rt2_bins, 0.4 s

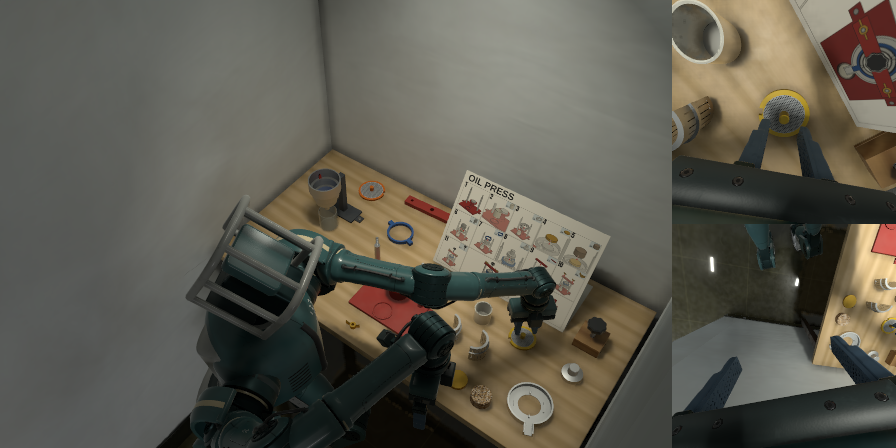R 407 -92 1203, 0 0 -100, 0 100 0, 110. L 598 344 834, 0 -1 -100, 94 35 0, 34. Base. Camera 476 -641 2307, -24 62 -75, 95 30 -6

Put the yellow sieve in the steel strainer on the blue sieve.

0 128 128 128 128 128 128 0 127 128 123 128 128 128 175 128 128 128
